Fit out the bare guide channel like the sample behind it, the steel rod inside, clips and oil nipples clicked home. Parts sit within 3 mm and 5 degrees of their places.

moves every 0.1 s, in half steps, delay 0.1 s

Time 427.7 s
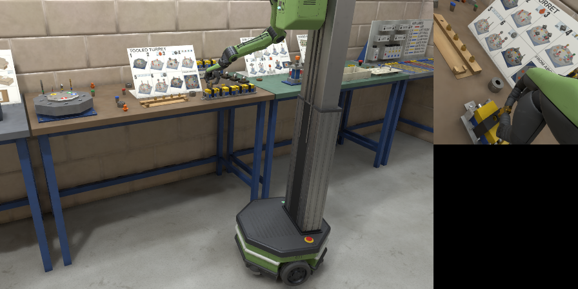C525 R493636758495600502415494553002t518534606i518558608m507545563r490543556e583562765

hold
R500502496501500497500
R499504494
R498506496
R499508498
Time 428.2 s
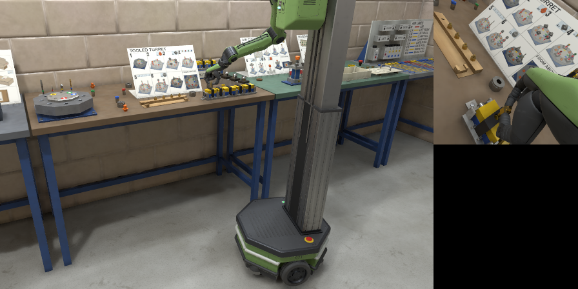C525 R493637758496600503415495553002t518534606i518558608m507545563r490543556e583563764

R499508498
R500508500500500500500
R500508500
R499508498500500500500
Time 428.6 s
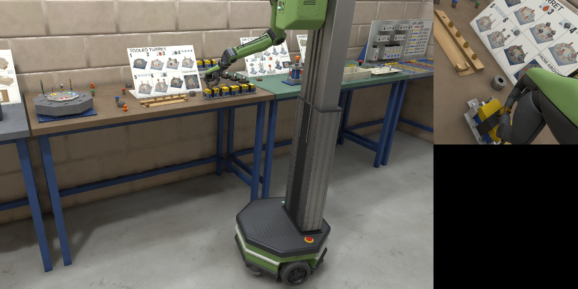C525 R493639758496600503415496553002t518534606i518558608m507545563r490543556e583564762

R500508500
R502510499499500498500
R502512499
R500510500
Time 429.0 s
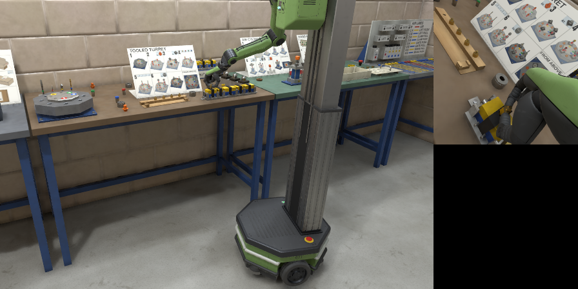C525 R493640758497600502415496552002t518534606i518558608m507545563r490543556e583566761

R499506498
hold
hold
Rt501513493i503486491
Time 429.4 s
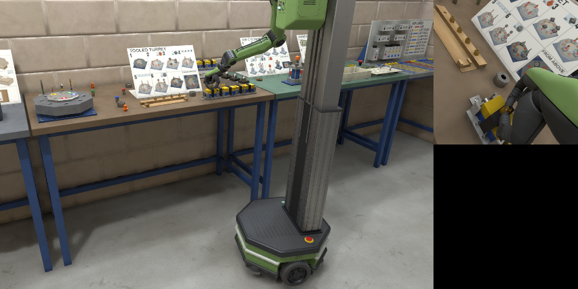C525 R493642758497600502415497552002t518534606i518558608m507545563r490543556e583567760

Rt500505498i501495498
Rt500499500i500501500
Rt500498500i499502500
Rt500496501i499503500
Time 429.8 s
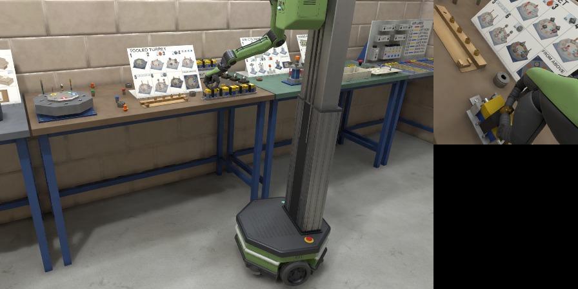C525 R493642758497600502415497552003t518533607i518558608m507545563r490543556e583567760

Rt500495501i499504500
Rt500497500i499505500m500499505r500498504
Rt500499499m500498507r500497506
R500498500m500499507r500498507
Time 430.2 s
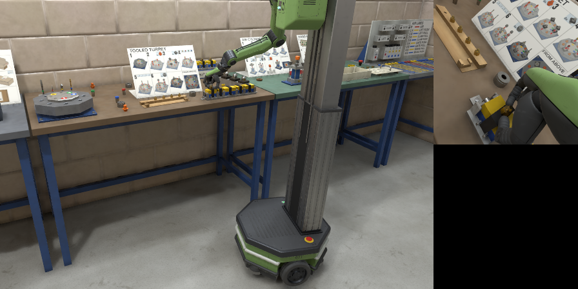C525 R493642757497600502415497552010t517528607i518563608m507544564r490542557e583567760

R500490500500504500500m500500506r500499505
R502480499500506500500t500501500i500499500r500500504
R505478496500506500500
R510478493m500500501
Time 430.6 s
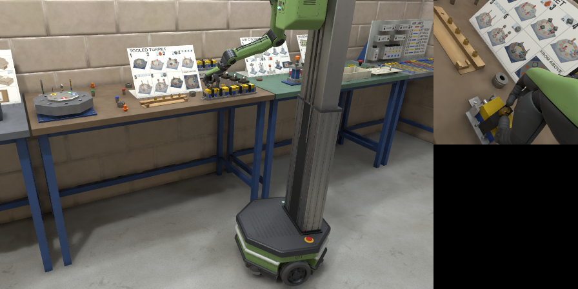C525 R493640757497600502416497554010t518529606i517565608m507543573r490540565e583566761

R516484492500498500500
R516492492500492500500
R511498495
R504502498500496500500
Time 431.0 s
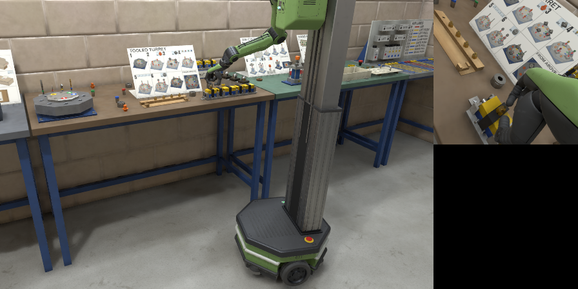C525 R496637756497600502416497553009t518529606i517565608m507543574r490540566e585563764

R500510500500496500500
R500516500500494500500
R502518499500494500500
R503522501499494498500i500501501
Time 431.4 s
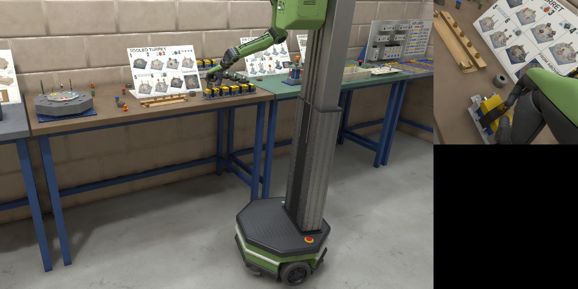C525 R496638756497600502414496550009t518529606i518564607m507543574r490540566e585563764

R503526501499496498500i500501502
R503530501499496498500i499501504
R504530500500496496500i499502506
R506530499i499502508
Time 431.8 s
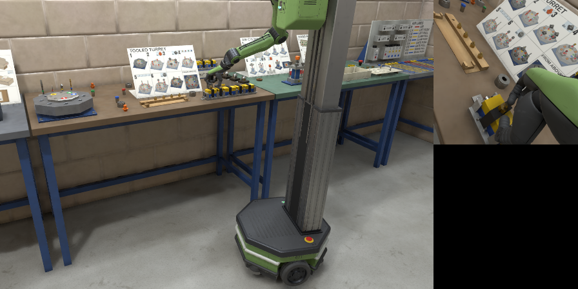C525 R496639756495600501412495547009t517530606i518563602m507543574r490540566e585563763

Ri498503509
Ri498503510
hold
Ri498504510
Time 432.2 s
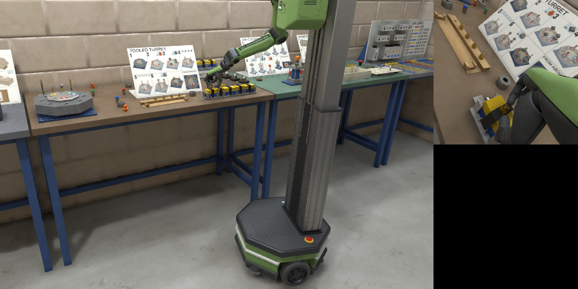C525 R495639756495600502411494546008t517530606i518563603m507543574r490540566e585563763

Ri498505511
R509526505500500496500
R503516505499500498500
R501502506499502498500t499496500i497511509
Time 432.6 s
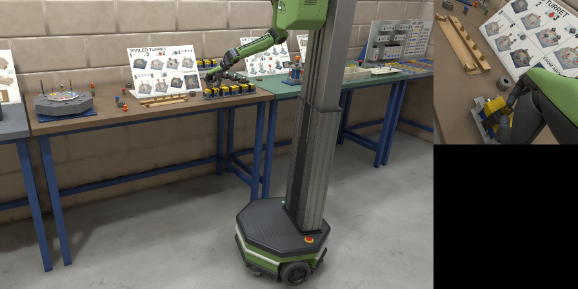C525 R495638755494600502411494545008t517530606i518562606m507543574r490540566e585563764

R501484506500502500500i497514507
R495466504503500501500i498515505
R481450498503498505500i500503498
R459448493504498509500t500499500i501496495
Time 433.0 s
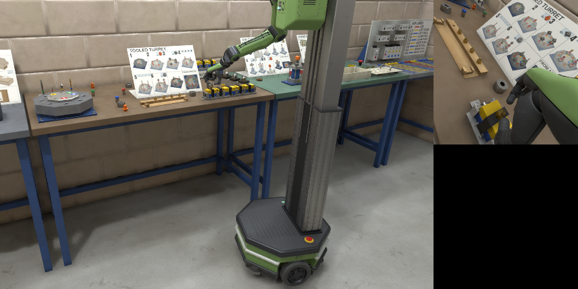C525 R494634756493600502411493546017t517526606i516574614m507543574r490540566e585560767

R422468490505496511500i501494495
R394490490507496510500
R380502490506498508500
R381508492504498505500
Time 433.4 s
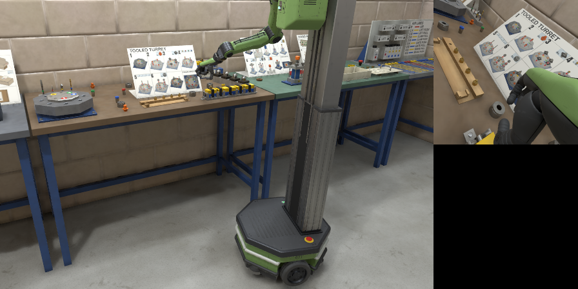C525 R479627755486599506411485543016t517525606i517569608m507543574r490540566e577565763

R383516491504500500500
R391524489504502494500
R409536490501502488500
R436546490499502485500
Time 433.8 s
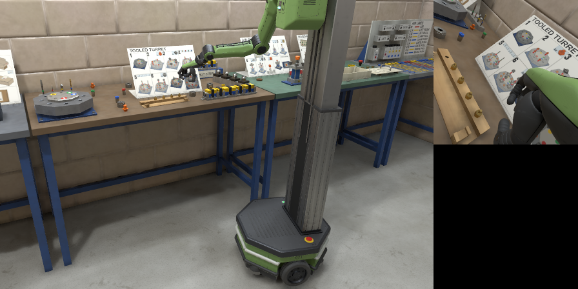C525 R454631752486599508411484542016t517525606i517569608m507543574r490540566e556576746

R471546494498504486500
R495536498498504490500
R504518500
hold
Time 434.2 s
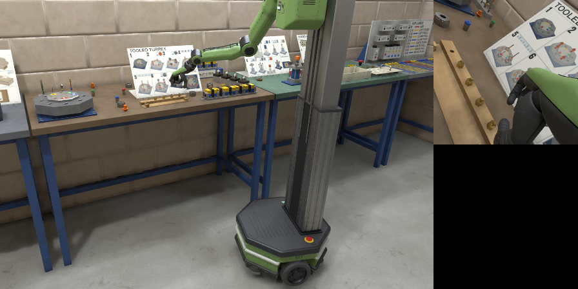C525 R446640750497600507411494544016t517525606i517569608m507543574r490540566e542576736

hold
hold
R502518504500500500500
R504536505499498498500
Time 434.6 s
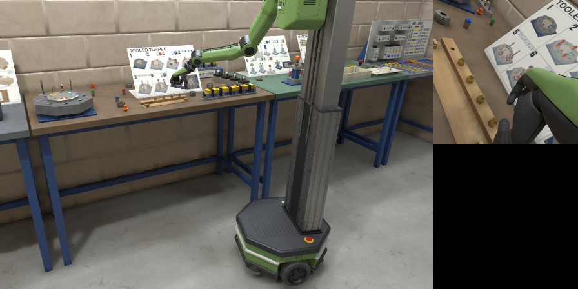C525 R446641750497600507411494545016t517525606i517569608m507543574r490540566e542576735

R505542502
R503540501498498501500t501502500i501497500
R500536500498498501500t501503500
R500528500i500497500
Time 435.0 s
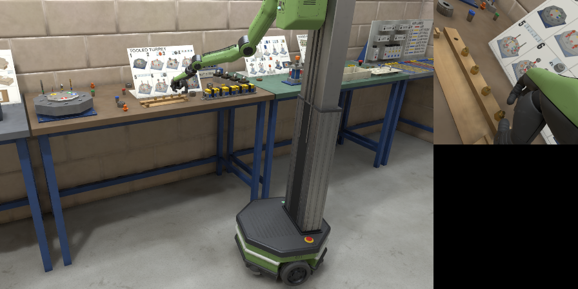C525 R447649751498600506410495543015t517525606i517568608m507543574r490540566e540576733

R500514500500498500500t500503499i500496498r500500499
Rt500501500i500499500r500500501
Rt500502499i501497499r500500499
Rt500507497i501492497m500500497r500500497
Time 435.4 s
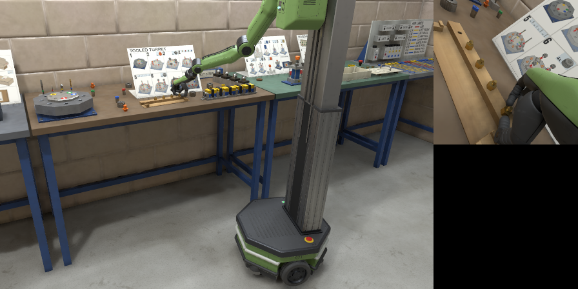C525 R447653751498600505409496542009t517529606i518564607m507543574r490540566e538576732

Rt501512495i502487494
Rt502516493i503485492m500500497r500500497
Ri503487493m500500497r500500497
R500498500t502516492i503485492m500500497
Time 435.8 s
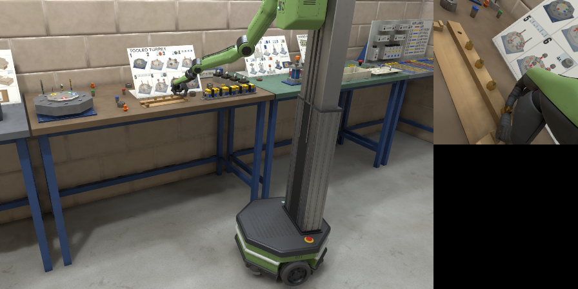C525 R447653751497600505409496542003t518533605i519559606m507543571r490540563e538576732

R500490500t502516492i503484492m500500497r500500497
R500478500t502516491i504483491m500500497
R500466500503502501500i503483490m500500497r500501497
R502458499
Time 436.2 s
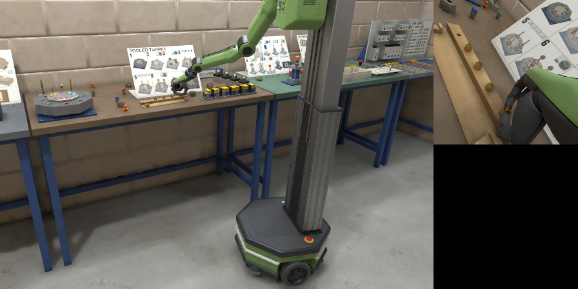C525 R447650751497600506410495542002t518534606i518558608m507543567r490540559e539576733

R501452497503502501500m500501498
R501450497503502501500t501517490i503484489r500501499
R500454500503502501500
R500466500m500501499r500501499
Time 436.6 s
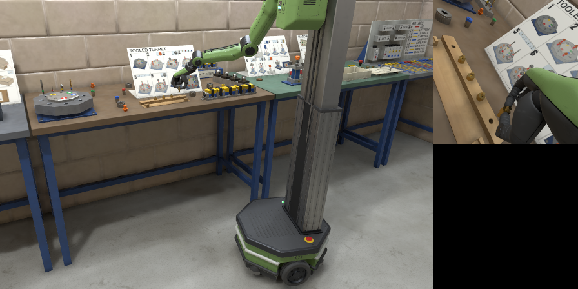C525 R447640751496600508410493544002t518534606i519558608m507544564r490542557e543576736

R499480498502500499500
hold
hold
hold
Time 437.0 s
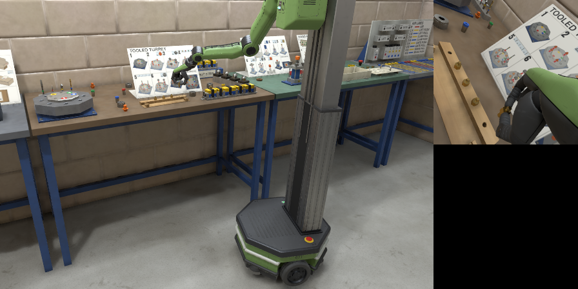C525 R447636751497600509410493544003t518534606i518558608m507545563r490542556e544576738

B497500495
B489500481
R503498501 B479501462
R509496505 B470502446
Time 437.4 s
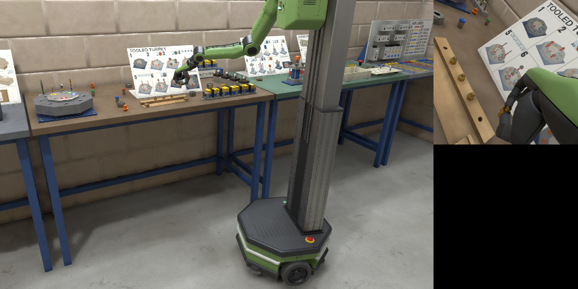C525 R452636755498600509412493547003t518534606i518558608m507545563r490542556e547576739

B466502439
R508498502499500503500 B466502442
B472501451
B482501468
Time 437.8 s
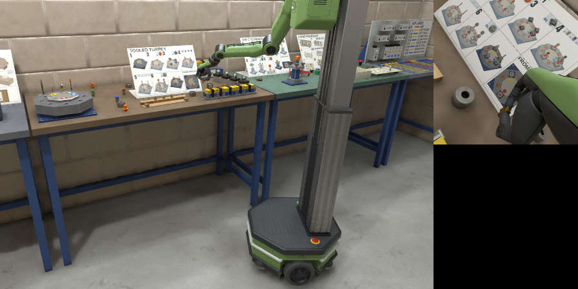C525 R485636781498600509421492561003t518534606i518558608m507545563r490542556e574576748

R491502494
R489502496
R492502499
hold
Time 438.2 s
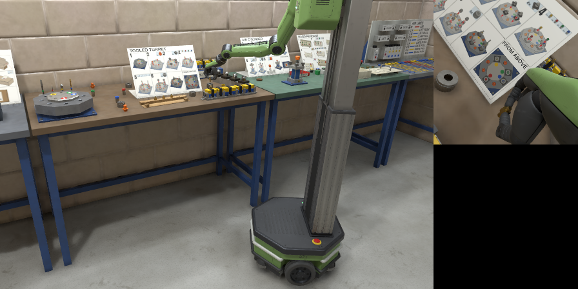C525 R491636786498600509423493564003t518534606i518558608m507545563r490542556e583576750

hold
hold
hold
hold
